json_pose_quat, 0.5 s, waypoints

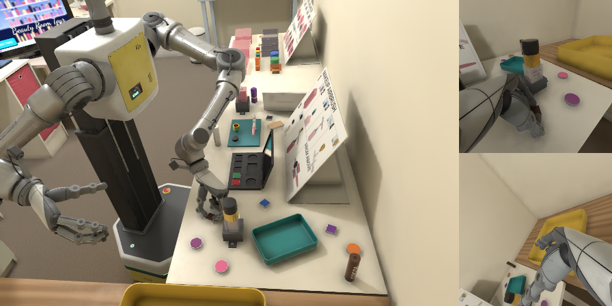R 348 -550 284, 78 55 -30, 52 -84 -17, 104, tips 9 -10 133, 25 112 135, 7 113 135, -11 113 131. L 480 -328 10, -5 -50 -87, -99 12 -1, 9, tips 17 -32 121, 18 -69 123, 7 -47 76, -11 -44 67. Base. Camera 803 -876 778, -30 71 -64, 95 30 -10
{"right": {"position": [0.348, -0.550, 0.284], "rotation": [0.229, -0.787, -0.172, -0.546], "gripper": 0.104, "thumb": [0.009, -0.010, 0.133], "index": [0.025, 0.112, 0.135], "middle": [0.007, 0.113, 0.135], "ring": [-0.011, 0.113, 0.131]}, "left": {"position": [0.480, -0.328, 0.010], "rotation": [0.191, 0.638, -0.725, 0.174], "gripper": 0.009, "thumb": [0.017, -0.032, 0.121], "index": [0.018, -0.069, 0.123], "middle": [0.007, -0.047, 0.076], "ring": [-0.011, -0.044, 0.067]}, "base": [0.000, 0.000, 0.000]}

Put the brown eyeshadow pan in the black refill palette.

{"right": {"rotation": [0.227, -0.788, -0.174, -0.546]}, "left": {"position": [0.480, -0.328, 0.032], "rotation": [0.190, 0.642, -0.722, 0.176], "gripper": 0.006, "thumb": [0.017, -0.034, 0.121], "index": [0.018, -0.067, 0.122], "middle": [0.007, -0.047, 0.075], "ring": [-0.011, -0.044, 0.066]}}
